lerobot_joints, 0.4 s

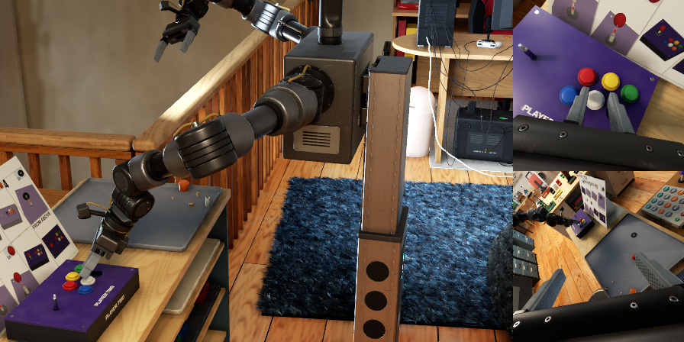R joints 98 47 -67 92 -67 36 -84, 570 -178 1298, 8 82 -57, 87 -33 -36, 110. L joints 94 78 -121 109 -38 -32 -51, 504 552 949, 53 18 -83, 33 -95 0, 30. Torso joints 818. Camera -294 1952 1784, 25 -90 -36, -96 -27 0
{"right_j1.pos": 97.7, "right_j2.pos": 46.9, "right_j3.pos": -67.4, "right_j4.pos": 91.6, "right_j5.pos": -67.0, "right_j6.pos": 35.9, "right_j7.pos": -84.3, "right_grip.pos": 100, "left_j1.pos": 94.5, "left_j2.pos": 77.8, "left_j3.pos": -121.3, "left_j4.pos": 109.0, "left_j5.pos": -38.1, "left_j6.pos": -31.7, "left_j7.pos": -50.9, "left_grip.pos": 27, "t1.pos": 818.5}

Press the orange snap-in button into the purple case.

{"right_j1.pos": 97.6, "right_j2.pos": 46.9, "right_j3.pos": -67.4, "right_j4.pos": 91.6, "right_j5.pos": -66.9, "right_j6.pos": 35.8, "right_j7.pos": -84.3, "right_grip.pos": 100, "left_j1.pos": 98.2, "left_j2.pos": 71.7, "left_j3.pos": -119.0, "left_j4.pos": 115.3, "left_j5.pos": -46.1, "left_j6.pos": -32.9, "left_j7.pos": -44.7, "left_grip.pos": 38, "t1.pos": 819.4}
